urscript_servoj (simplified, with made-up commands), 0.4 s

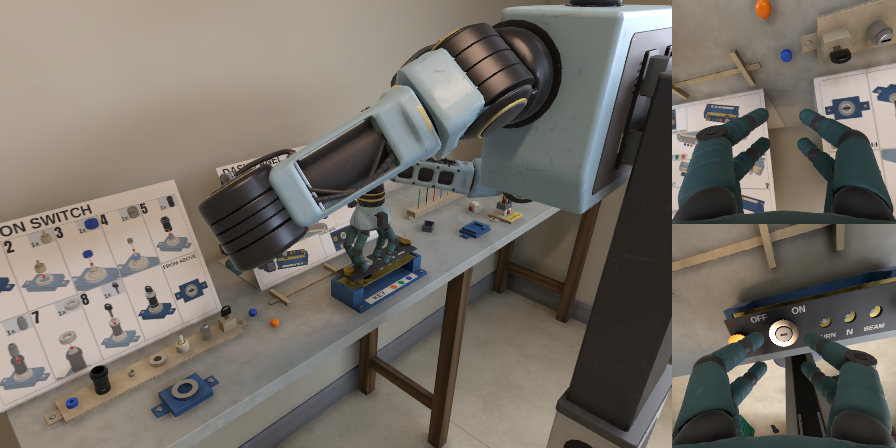R joints 22 -3 -42 79 15 -100 146, 412 4 915, -6 1 -100, -22 -98 0, 40, tips 19 -28 131, 19 28 131, -19 28 131, -19 -28 131. L joints 39 55 -67 98 40 -46 -53, 542 240 951, 52 -15 -84, 26 96 0, 31, tips 18 24 131, 19 -24 131, -19 -24 131, -19 24 131. Torso joints 877. Base. Camera -204 710 1454, 65 -63 -44, -69 -72 1
right: servoj([0.3895, -0.0578, -0.7351, 1.3816, 0.2673, -1.7408, 2.5403])
right: rq_move(163)
right: set_thumb([0.019, -0.028, 0.131])
right: set_index([0.019, 0.028, 0.131])
right: set_middle([-0.019, 0.028, 0.131])
right: set_ring([-0.019, -0.028, 0.131])
left: servoj([0.6843, 0.9573, -1.1723, 1.7137, 0.6896, -0.7984, -0.9271])
left: rq_move(184)
left: set_thumb([0.018, 0.024, 0.131])
left: set_index([0.019, -0.024, 0.131])
left: set_middle([-0.019, -0.024, 0.131])
left: set_ring([-0.019, 0.024, 0.131])
set_torso([0.877])
set_base([0.000, 0.000, 0.0000])

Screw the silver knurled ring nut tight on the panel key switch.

right: servoj([0.3950, -0.0596, -0.7282, 1.4174, 0.2695, -1.7838, 2.5444])
right: rq_move(164)
left: rq_move(183)
left: set_thumb([0.018, 0.023, 0.131])
left: set_middle([-0.019, -0.023, 0.131])
set_base([0.000, 0.000, 0.0002])
